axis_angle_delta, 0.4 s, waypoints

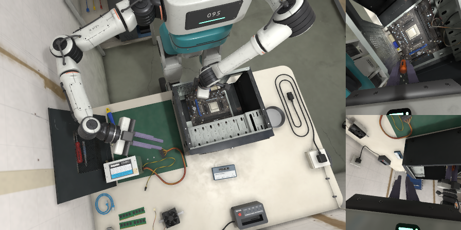R 531 -305 1020, 36 77 -53, -91 42 0, 16. L 301 -59 855, -18 0 -98, 91 -38 -16, 20. Base. Camera 609 -260 1802, -22 5 -97, 25 97 -1

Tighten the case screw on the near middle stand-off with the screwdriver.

left position: 0.4 -0.2 -0.3; gripper: 0.0
base: 0.0 0.0 0.0
